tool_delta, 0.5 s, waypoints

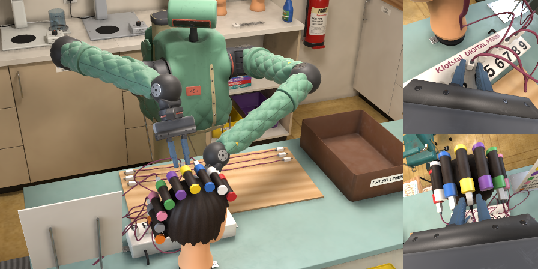R -53 869 1281, 21 82 -53, -95 4 -31, 23. L -22 1132 1368, -35 64 -68, -89 -1 45, 23. Base. Camera 1210, 0 52 85, 100 0 0

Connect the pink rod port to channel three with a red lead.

R459508435495501507500 L475501436499477514500 B500500500
